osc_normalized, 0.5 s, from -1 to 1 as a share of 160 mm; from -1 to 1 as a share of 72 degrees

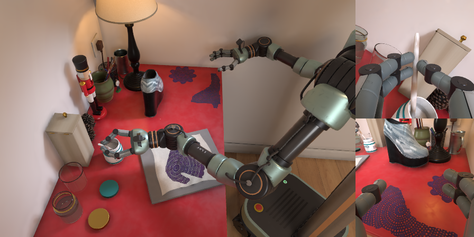R 632 33 126, 40 90 -19, 91 -41 0, 80, tips 0 -49 145, 12 48 147, -12 48 147. L 527 677 149, 52 85 -2, 76 -46 46, 3, tips 0 11 145, 12 -8 147, -12 -9 146. Camera -47 835 889, 52 -43 -74, -64 -77 0

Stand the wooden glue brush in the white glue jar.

[0.000, 0.000, 0.000, 0.000, 0.000, 0.000, -0.27, 0.000, 0.000, 0.000, 0.000, 0.000, 0.000, 0.000, 0.000, 0.000, 0.001, -0.001, -0.011, 0.000, 0.000, 0.000, 1.00, 0.000, 0.038, 0.021, 0.000, -0.029, 0.012, 0.000, -0.025, 0.009]
